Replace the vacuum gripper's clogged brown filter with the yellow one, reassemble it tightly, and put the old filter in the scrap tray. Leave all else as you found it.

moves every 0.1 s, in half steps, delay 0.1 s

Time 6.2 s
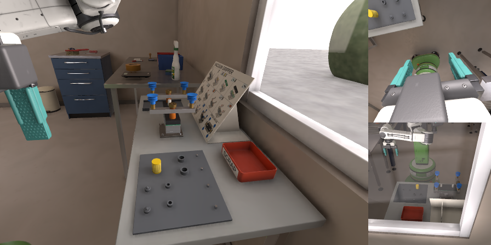C527 R454535293500600500518500402094e448487374

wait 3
Re502496500
hold
Re502492500
Re502490502
R498500500e503486503
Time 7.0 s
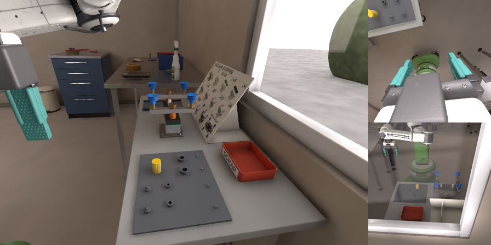C527 R454535293500600500518500402094e448485374

Re503488503
Re504486501
Re502486500
Re502486500
Re503486503
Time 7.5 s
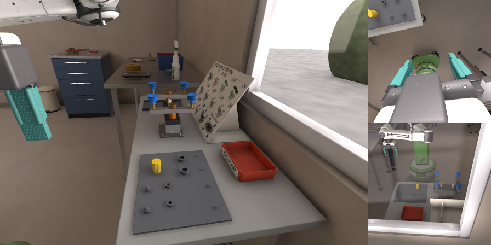C527 R454535293500600500518500402094e449482375

Re504482501
R500500500e504482501
Re503480503
Re502480500
Re502482500
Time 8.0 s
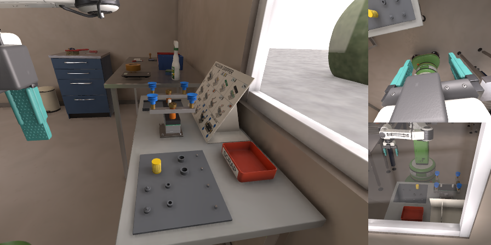C527 R454535293500600500518500402094e450477375

Re502484500
Re502482500
Re502480500
Re502478500
Re502480500
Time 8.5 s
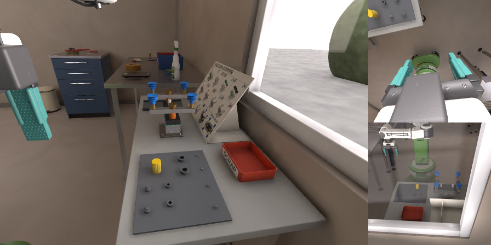C527 R454535293500600500518500402094e450472375

Re498488500
Re498488500
Re498482500
Re500482500
Re500488500
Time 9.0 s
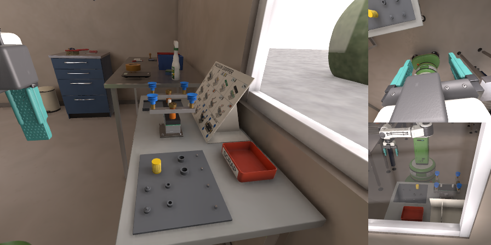C527 R454535293500600500518500402094e450468374

R500498500e498492500
R500496500e500490502
Re500494500
R498498500
hold
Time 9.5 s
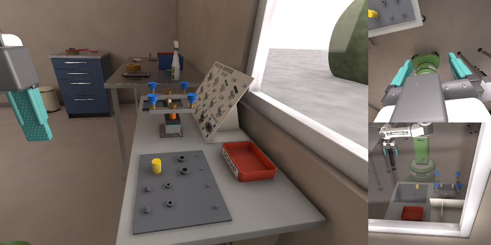C527 R454535293500600500518500402094e450466374

Re500498500
hold
hold
hold
hold
